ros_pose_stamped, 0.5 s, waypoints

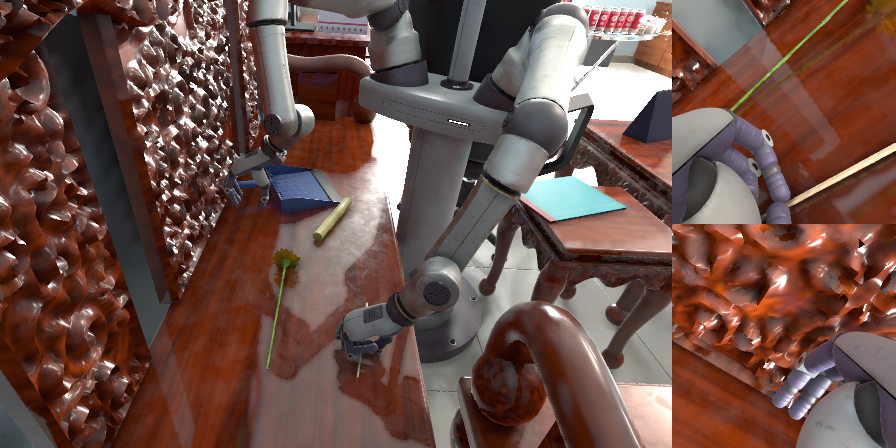R 473 -308 140, 0 -1 -100, 47 -88 1, 50, tips 17 18 137, 26 85 137, 5 85 138, -15 85 133. L 592 121 -3, 0 0 -100, -53 85 0, 0, tips 17 -41 112, 24 -56 113, 6 -34 89, -11 -29 79. Camera 1071 358 679, -69 -45 -57, -58 82 5
right_pose: {position: {x: 0.4728, y: -0.3082, z: 0.1399}, orientation: {x: 0.970, y: 0.245, z: 0.002, w: 0.004}}
right_gripper: {position: 0.0502}
right_thumb: {thumb_x: 0.0167, thumb_y: 0.0183, thumb_z: 0.1367}
right_index: {index_x: 0.0256, index_y: 0.0851, index_z: 0.1375}
right_middle: {middle_x: 0.0055, middle_y: 0.0849, middle_z: 0.1376}
right_ring: {ring_x: -0.0149, ring_y: 0.0854, ring_z: 0.1334}
left_pose: {position: {x: 0.5916, y: 0.1209, z: -0.0028}, orientation: {x: 0.278, y: -0.961, z: -0.002, w: 0.002}}
left_gripper: {position: 0.0000}
left_thumb: {thumb_x: 0.0171, thumb_y: -0.0413, thumb_z: 0.1123}
left_index: {index_x: 0.0235, index_y: -0.0563, index_z: 0.1134}
left_middle: {middle_x: 0.0055, middle_y: -0.0336, middle_z: 0.0890}
left_ring: {ring_x: -0.0109, ring_y: -0.0287, ring_z: 0.0791}

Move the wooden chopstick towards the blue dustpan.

right_gripper: {position: 0.0501}
right_thumb: {thumb_x: 0.0167, thumb_y: 0.0178, thumb_z: 0.1364}
right_index: {index_x: 0.0252, index_y: 0.0852, index_z: 0.1376}
right_middle: {middle_x: 0.0055, middle_y: 0.0846, middle_z: 0.1375}
right_ring: {ring_x: -0.0150, ring_y: 0.0856, ring_z: 0.1335}
left_pose: {position: {x: 0.5914, y: 0.1199, z: 0.0240}, orientation: {x: 0.278, y: -0.961, z: -0.002, w: 0.002}}
left_thumb: {thumb_x: 0.0172, thumb_y: -0.0418, thumb_z: 0.1117}
left_index: {index_x: 0.0236, index_y: -0.0547, index_z: 0.1130}
left_middle: {middle_x: 0.0055, middle_y: -0.0336, middle_z: 0.0889}
left_ring: {ring_x: -0.0109, ring_y: -0.0286, ring_z: 0.0790}
